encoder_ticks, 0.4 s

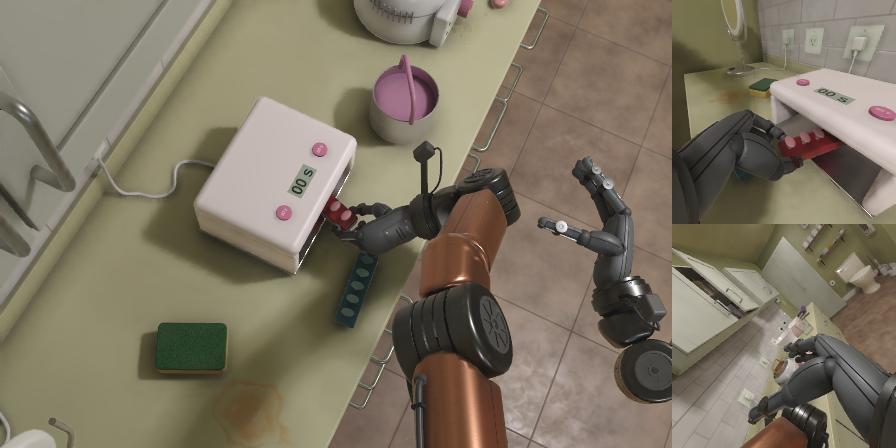R joints 49 81 44 135 -33 -90 26, 490 -76 1133, 75 64 16, 66 -75 -8, 81, tips 13 -10 103, 18 89 104, 3 90 105, -11 90 102. L joints -4 101 19 42 82 -90 20, 600 147 895, 59 43 -68, 60 -80 1, 13, tips 12 -23 104, 13 -58 105, 5 -38 53, -9 -36 47. Torso joints 272. Camera 184 298 1934, 36 -12 -92, -20 -98 5
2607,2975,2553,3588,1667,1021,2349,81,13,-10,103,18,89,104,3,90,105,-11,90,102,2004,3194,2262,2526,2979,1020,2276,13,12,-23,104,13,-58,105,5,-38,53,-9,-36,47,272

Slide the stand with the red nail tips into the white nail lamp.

2607,2975,2553,3588,1667,1021,2349,81,13,-10,103,18,89,104,3,90,105,-11,90,102,2034,3241,2246,2415,2962,1071,2207,0,19,-59,86,19,-22,86,5,-37,54,-8,-36,47,272
